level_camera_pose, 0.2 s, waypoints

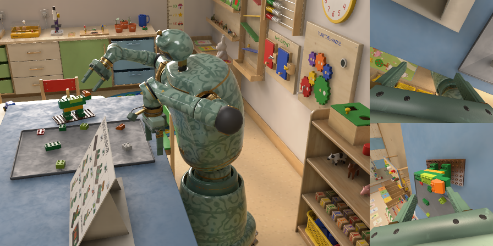R -478 739 2006, -57 66 -49, 52 75 41, 69. L -113 729 1361, 0 100 0, -39 0 92, 110. Base. Camera 893, 0 43 90, 100 0 0
R380685752443566451552575541069 L472682590500600500461500592110 B500500500

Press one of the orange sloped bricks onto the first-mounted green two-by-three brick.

R381686752434561456551579533069
